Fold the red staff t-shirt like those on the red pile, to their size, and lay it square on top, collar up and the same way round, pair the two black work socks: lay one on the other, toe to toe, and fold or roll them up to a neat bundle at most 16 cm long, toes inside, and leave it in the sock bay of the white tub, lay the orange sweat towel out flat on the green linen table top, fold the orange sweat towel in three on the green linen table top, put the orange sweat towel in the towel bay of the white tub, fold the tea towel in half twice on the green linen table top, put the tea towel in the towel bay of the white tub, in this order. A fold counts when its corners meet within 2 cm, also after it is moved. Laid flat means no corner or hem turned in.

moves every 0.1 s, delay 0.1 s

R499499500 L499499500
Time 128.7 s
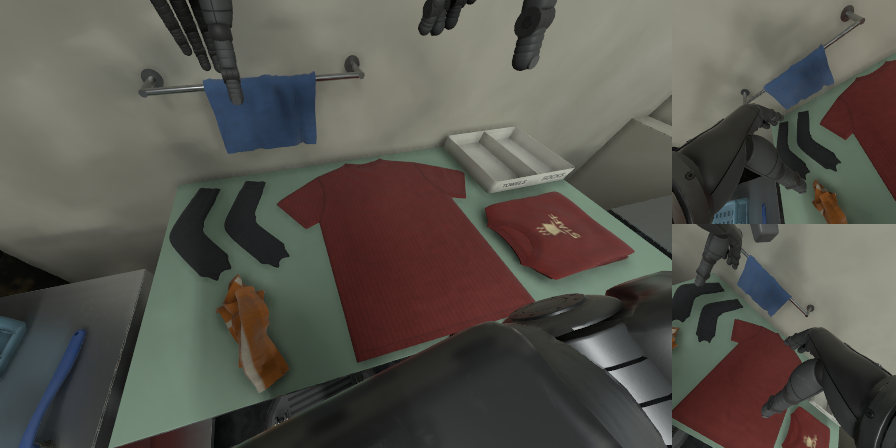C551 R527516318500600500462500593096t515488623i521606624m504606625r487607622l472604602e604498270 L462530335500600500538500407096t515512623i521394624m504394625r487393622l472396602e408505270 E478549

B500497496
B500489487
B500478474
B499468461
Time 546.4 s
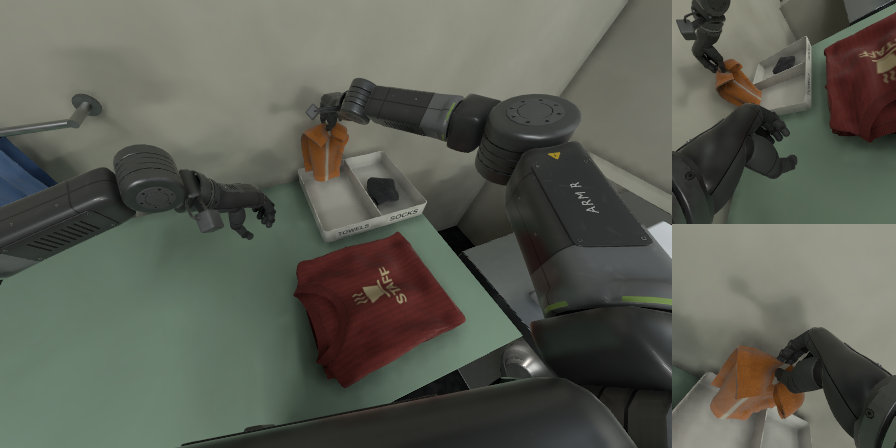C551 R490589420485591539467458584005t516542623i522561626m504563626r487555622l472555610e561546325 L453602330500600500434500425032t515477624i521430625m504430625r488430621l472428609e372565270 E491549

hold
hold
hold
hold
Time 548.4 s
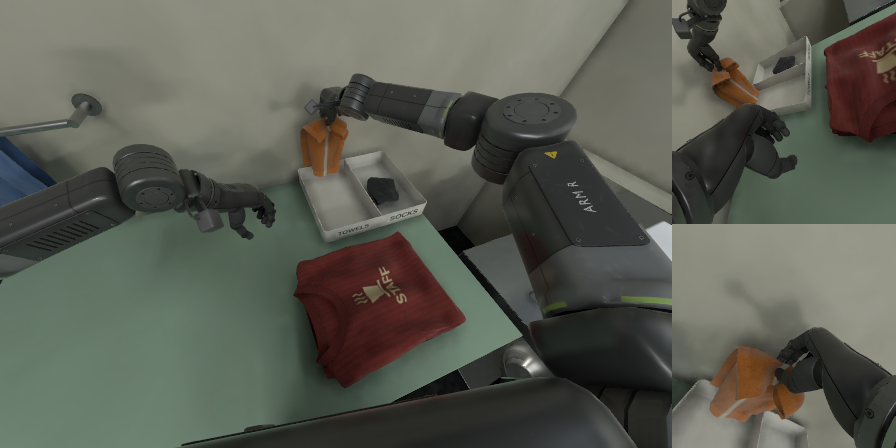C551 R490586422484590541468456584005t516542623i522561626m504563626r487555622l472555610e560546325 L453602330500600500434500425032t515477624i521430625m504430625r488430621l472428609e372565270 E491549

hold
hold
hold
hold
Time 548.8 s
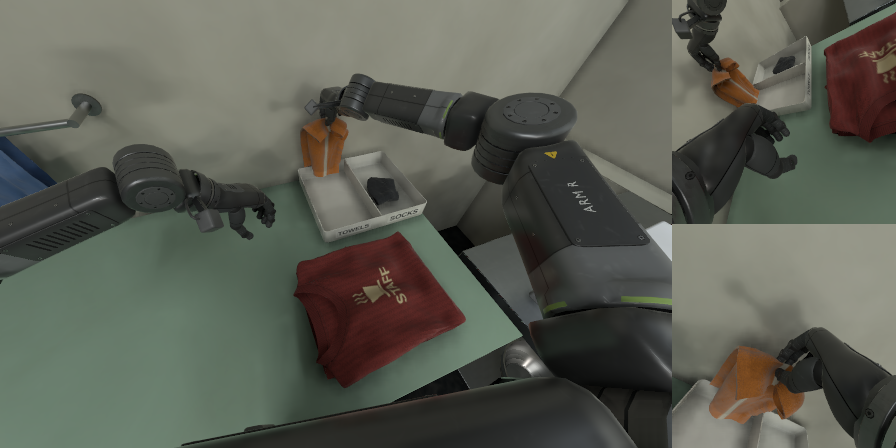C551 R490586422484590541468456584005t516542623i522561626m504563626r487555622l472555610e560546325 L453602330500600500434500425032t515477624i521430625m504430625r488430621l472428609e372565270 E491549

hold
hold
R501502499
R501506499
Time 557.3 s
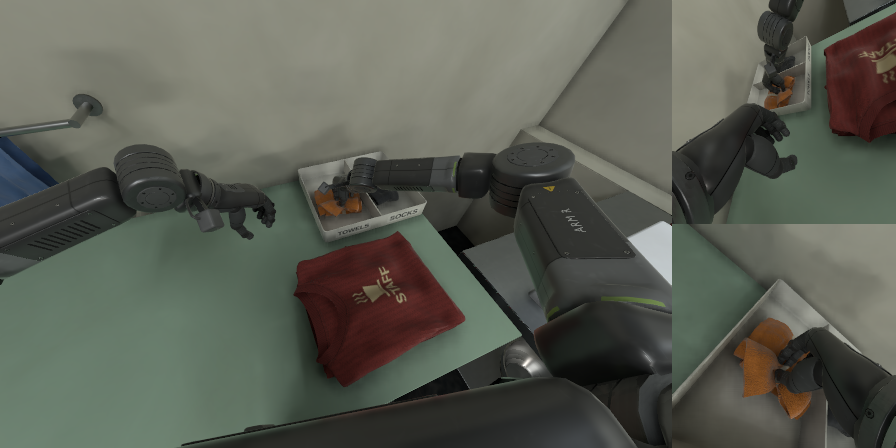C551 R501638386499600503464496593005t516541623i522560626m504562626r487554622l472555610e574562323 L453603330500600500434500425032t515477624i521430625m504430625r488430621l472428609e372565270 E491549

R509498481497500498500
R509500479496500498500
R510502479496500498500
R510504480496500499500
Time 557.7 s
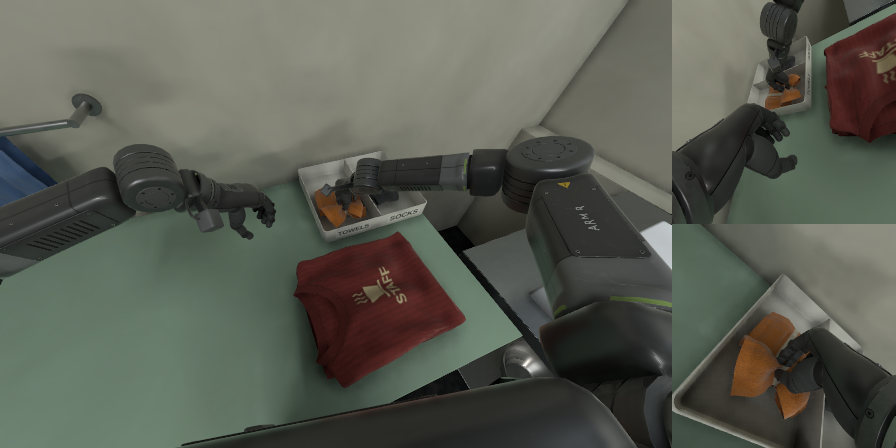C551 R504637380501600499464501593006t516540624i522560626m504561626r487554622l472555610e577559322 L453602330500600500434500425032t515477624i521430625m504430625r488430621l472428609e372565270 E491549

R509506482497500499500
R507510486
R504514491498500499500
R503515494
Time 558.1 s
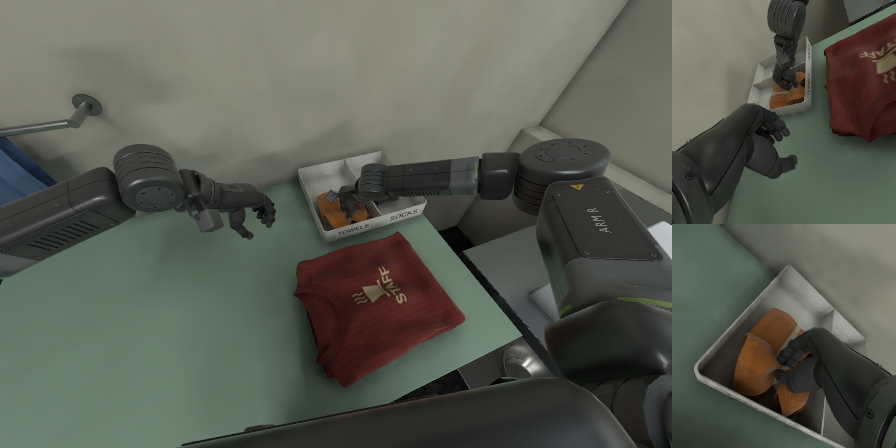C551 R507638374502600496464504593005t516540624i522560626m504561625r487554622l472555610e581559320 L453602330500600500434500425032t515477624i521430625m504430625r488430621l472428609e372565270 E491549

R502514496
hold
hold
R503512495
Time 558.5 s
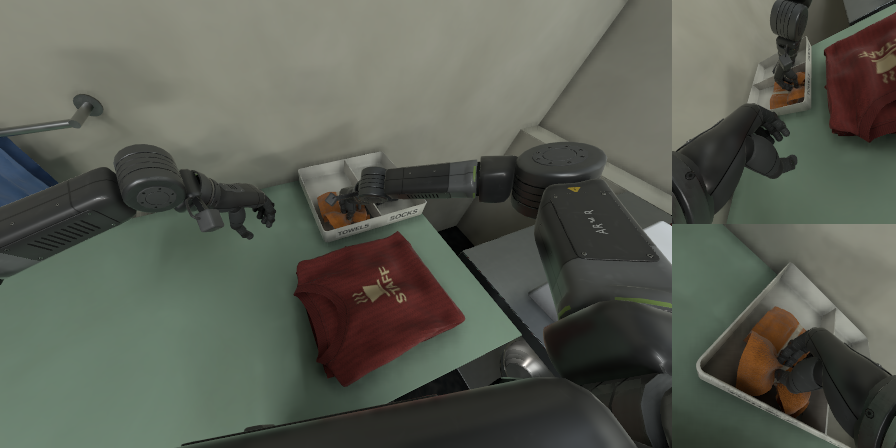C551 R507640374502600496464504593005t516540624i522560626m504561625r487554622l472555610e581560321 L453602330500600500434500425032t515477624i521430625m504430625r488430621l472428609e372565271 E491549

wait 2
R502512497
R501513499
R500513503497498499500
R498513507497497499500
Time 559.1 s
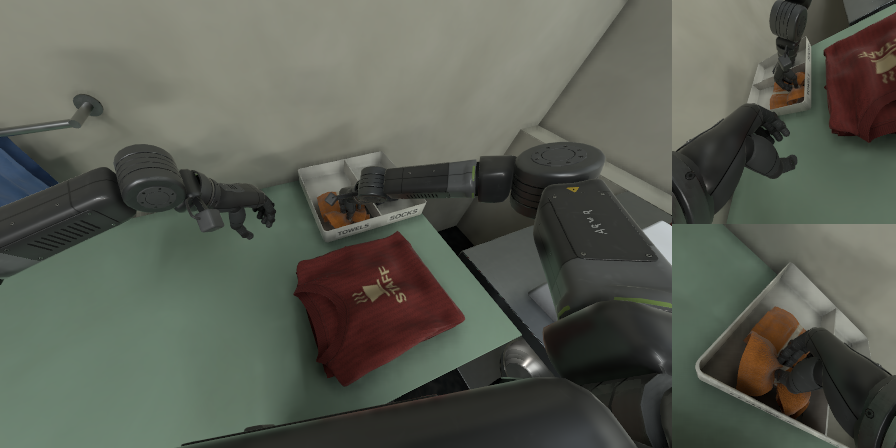C551 R507640374502600496463504593005t516540624i522559625m504561625r488553621l472555610e580560321 L453602330500600500434500425032t515477624i521430625m504430625r488430621l472428609e372565271 E491549

R496513511498496499500
R495513514498496499500e486504504
R495513515499496499500e484504505
R496513516
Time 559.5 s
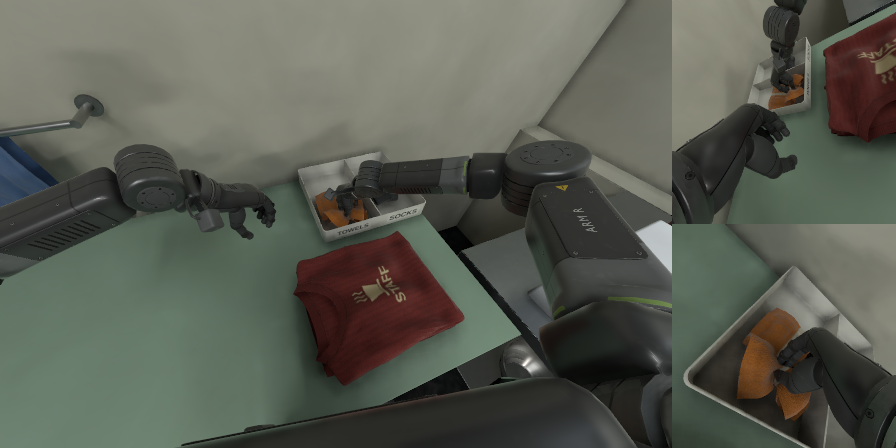C551 R504641379502600494459506591005t516539624i522558625m504560625r488552621l472555610e577561323 L453602331500600501434500425032t515477624i521430625m504430625r488430621l472428609e372565271 E491549

R496513516500498500500
R496513515500498500500
R496513515500498500500
R496513515
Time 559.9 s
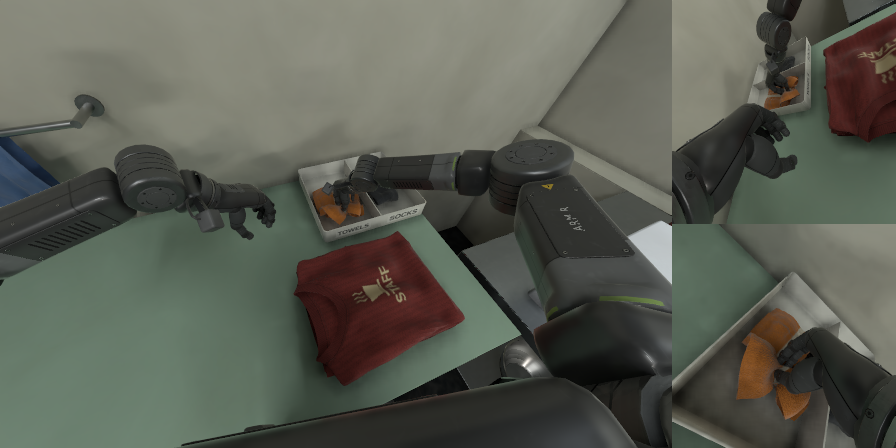C551 R502641385502600496456505590005t516539624i522558625m504560625r488552621l472555610e572561324 L453602331500600501434500425032t515477624i521430625m504430625r488430621l472428609e372565271 E491549

R496513515500499500500
R496513515500498500500
R496513514
R497513513500499500500
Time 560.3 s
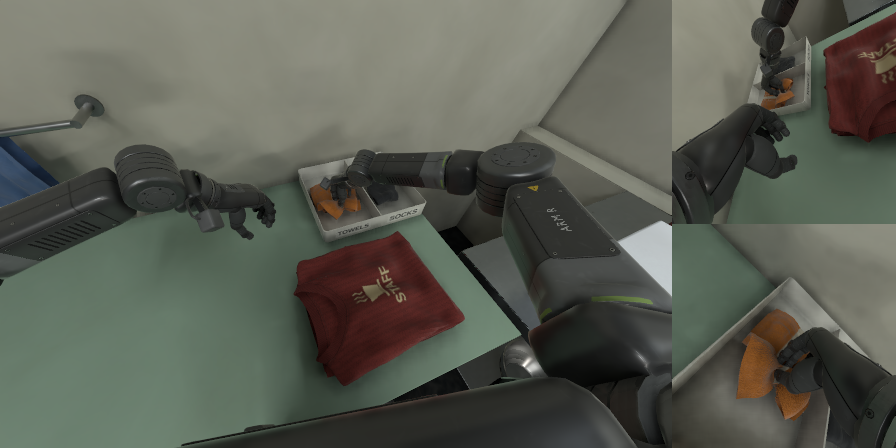C551 R500641390502600496455504589005t516539624i522559625m504560625r488552621l472555610e568563325 L453602331500600501434500425032t515477624i521430625m504430625r488430621l472428609e372565271 E491549

R498513510500499500500
R500513506
R501513503
hold
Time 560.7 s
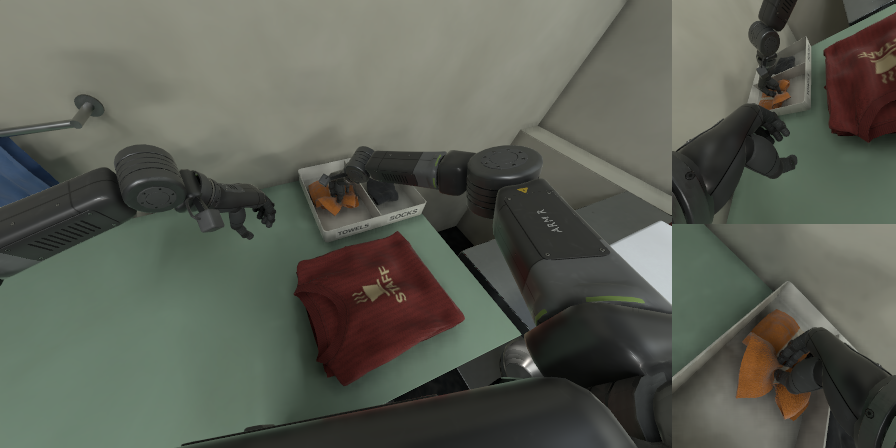C551 R499641394501600497453503588005t516539624i522559625m504560625r488552621l472555610e565564325 L453602331500600501434500425032t515477624i521430625m504430625r488430621l472428609e372565271 E491549

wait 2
R501513501
R500513503500499499500
R499513506
R498513507500499500500
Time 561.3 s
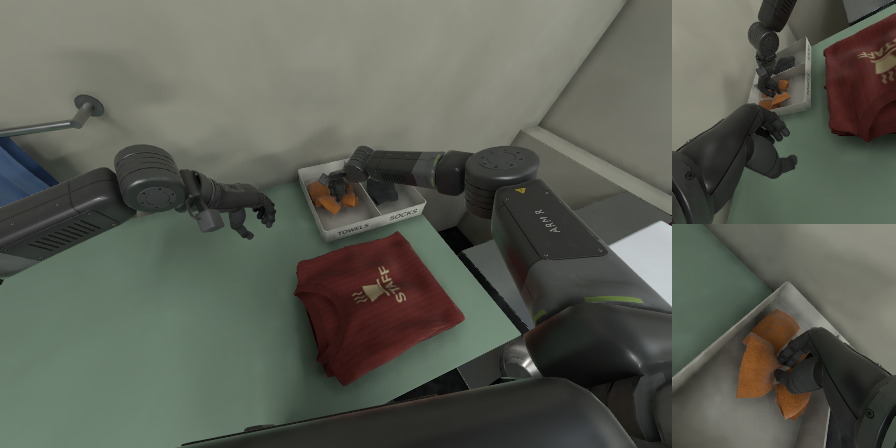C551 R498641395501600498453502588005t516539624i522559625m504560625r488552621l472555610e564565326 L453602331500600501434500425032t515477624i521430625m504430625r488430621l472428609e372565271 E491549

R498513507500499500500
R498513506
R500511503500499500500
R501509500500500500500
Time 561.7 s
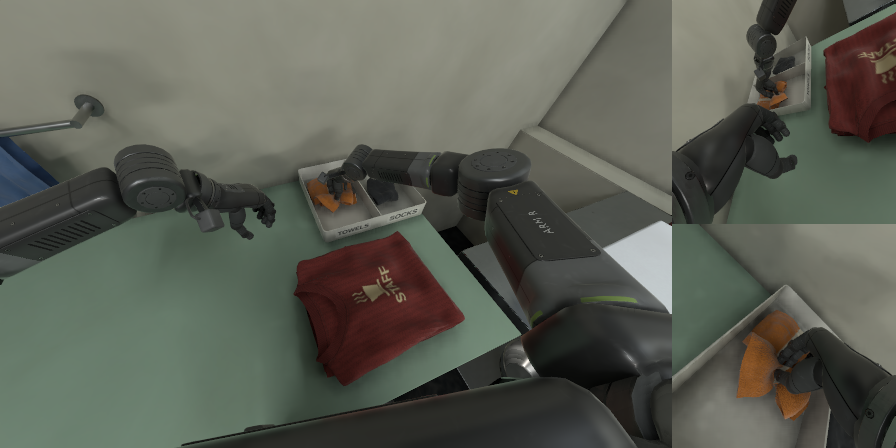C551 R497641398501600499452501588005t516539624i522559625m504560625r488552621l472555610e561566326 L453602331500600501434500425032t515477624i521430625m504430625r488430621l472428609e372565271 E491549

R502504498501501501500e504496500
R503498496502502501500
R503493494503502501500
R504489493504502502500
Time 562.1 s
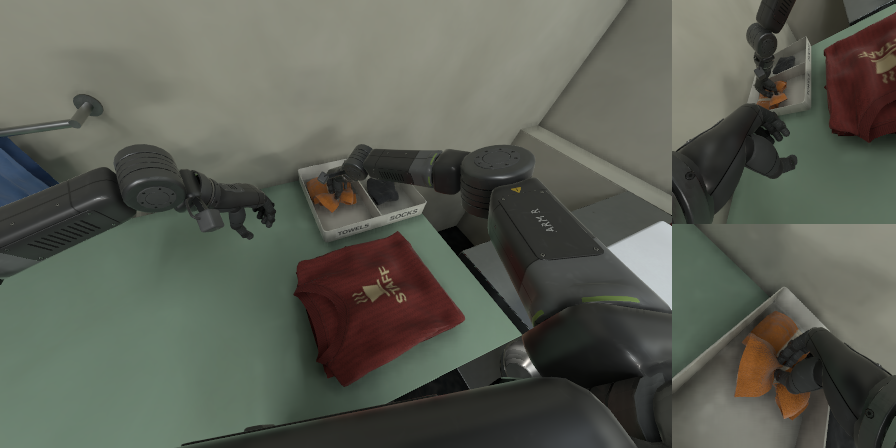C551 R497639397499600501453499588005t516539624i522559626m504560625r488553622l472555610e563564325 L453602330500600500434500425032t515477624i521430625m504430625r488430621l472428609e372565270 E491549

R505485491503502502500
R505482489502503501500
R505481488501503501500
R505483488501503501500
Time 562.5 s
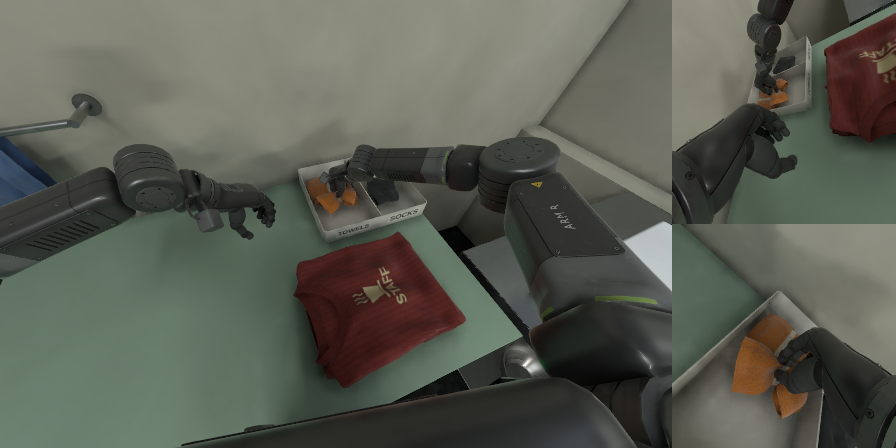C551 R498635394498600505456495590005t516540624i522559626m504560625r487554622l472555610e569560324 L453602330500600500434500425032t515477624i521430625m504430625r488430621l472428609e372565270 E492549

R506490488500503500500
R505496488500503500500
R505505488498503499500
R506511487497502499500e503501499
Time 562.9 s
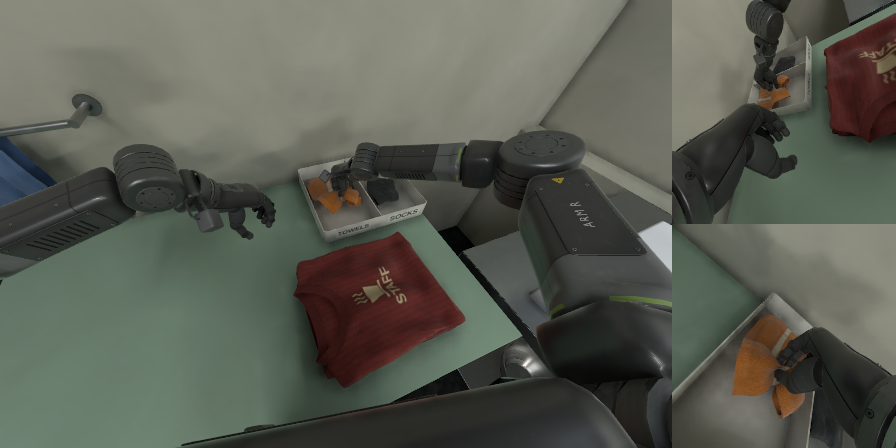C551 R500631390498600506460494591005t516540624i522559626m504561625r487554622l472555610e573557323 L453602330500600500434500425032t515477624i521430625m504430625r488430621l472428609e372565270 E491549

R506515489497502499500
R505516490497502499500
R504517492497502498500
R504517494497501498500
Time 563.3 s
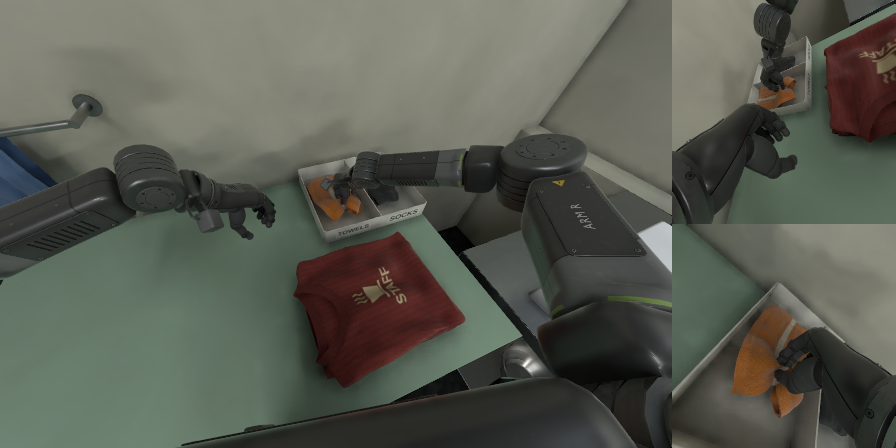C551 R502636385499600502462498593005t516539624i522559626m504561625r487554622l472555610e574559322 L453603330500600500434500425032t515477624i521430625m504430625r488430621l472428609e372565270 E491549

R503516496497501499500
R502515497497501499500
R501511498498501499500
R501509498
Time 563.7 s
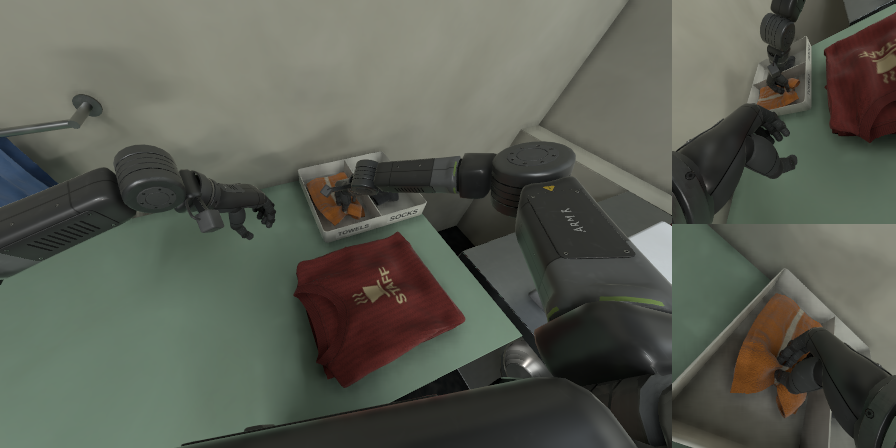C551 R503642384501600498464502593005t516539624i522559626m504560625r487554622l472555610e573562323 L453603330500600500434500425032t515477624i521430625m504430625r488430621l472428609e372565270 E491549

hold
R502507498
hold
hold
hold
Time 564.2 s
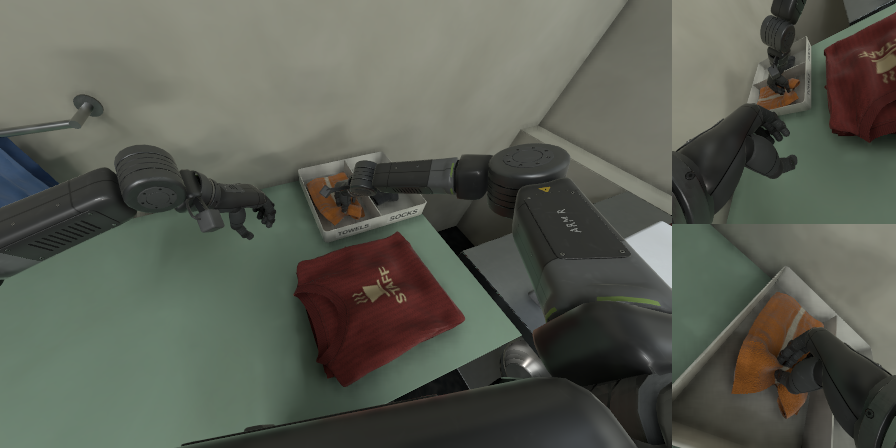C551 R503643384501600498464503593005t516539624i522559625m504560625r487554622l472555610e573562323 L453603330500600500434500425032t515477624i521430625m504430625r488430621l472428609e372565270 E491549

R502508497503500501500t503525489i498485494m500492497
R502510497506500503500t501514495i498490497m500494499r500502500l500502500
R502510497505500503500t500501499i499497499m500497500r500504500l500504500
R503509497502500501500t500495501i499501500m501500500r500507500l500505500
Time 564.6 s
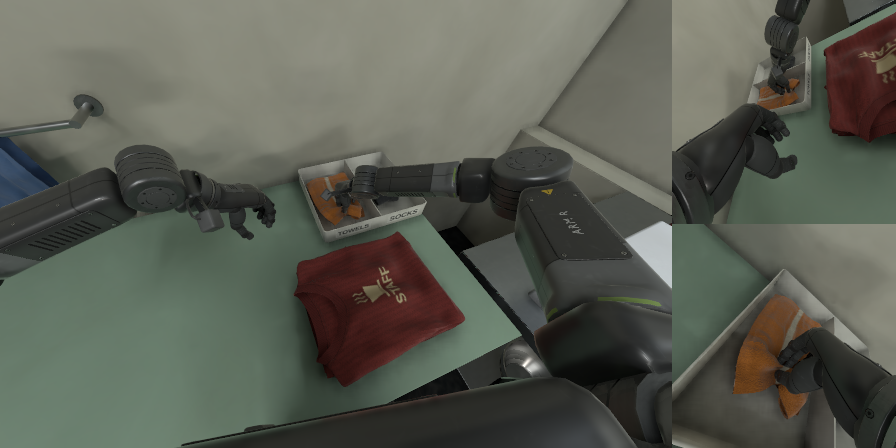C551 R503643384498600503464496593006t515539624i522559626m503560625r488554622l472556610e574563323 L453603330500600500434500425032t515477624i521430625m504430625r488430621l472428609e372565271 E492549

Rt500495501r500507500l500505500e499501500
R503509496498500499500t500494501i499502500m500501500r500507500l500505500
R503509495t500492501i500503500m500502501r500506500l500504500
R503509495t500491501m500503501r500505500
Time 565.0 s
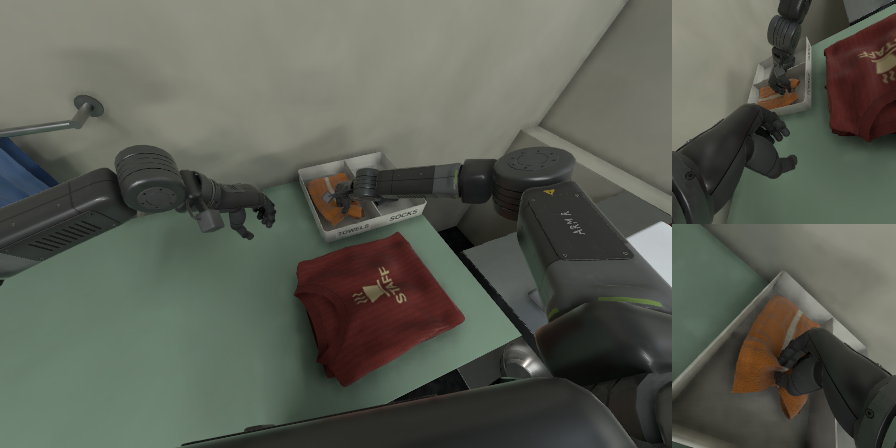C551 R503643384498600504464496593010t515536624i521561625m504561625r488562621l472563610e575563323 L453603330500600500434500425032t515477624i521430625m504430625r488430621l472428609e372565270 E491549

R503509495498500499500t499489501i500505500m500504500r500505500l501503500
R503508494t499488501m500504500r500504500
R503508494t499486501i500506500m500506500r500505500l500504500
R503508495t499487501i500507500m500506501r500506501l500504500
